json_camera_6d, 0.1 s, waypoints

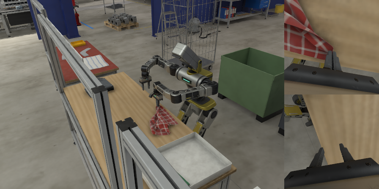R 38 -61 2175, 6 86 51, -89 28 -37, 50. L 145 97 2059, 6 86 51, -46 -43 78, 2. Base. Camera 1977, -6 -86 -51
{"right": {"position": [0.038, -0.061, 2.175], "rotation": [0.458, 0.432, -0.777, -0.887, 0.283, -0.366], "gripper": 0.050}, "left": {"position": [0.145, 0.097, 2.059], "rotation": [-0.884, 0.283, -0.372, -0.464, -0.428, 0.776], "gripper": 0.002}, "base": [0.000, 0.000, 0.000]}

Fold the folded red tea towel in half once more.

{"right": {"position": [0.031, -0.066, 2.184], "rotation": [0.452, 0.433, -0.780, -0.890, 0.282, -0.359], "gripper": 0.050}, "left": {"position": [0.138, 0.097, 2.073], "rotation": [-0.884, 0.282, -0.372, -0.463, -0.428, 0.776], "gripper": 0.004}, "base": [0.000, 0.000, 0.000]}
